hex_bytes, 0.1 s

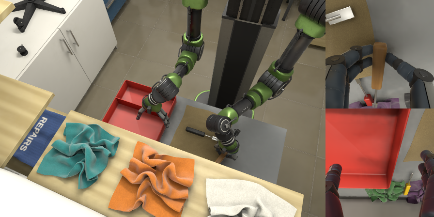R -129 1056 515, -7 97 -23, 97 1 -25, 126, tips 0 -75 146, 12 74 147, -12 74 147. L 204 1123 364, 0 100 0, 73 0 -68, 16, tips 0 16 145, 12 -17 146, -12 -17 147. Base. Camera 1183, -7 88 48, 100 8 0

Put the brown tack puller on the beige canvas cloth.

80080080080080080000080080080080080080080080080081A7D07F58027FF8BDFDC800800800800800800800800800800800800
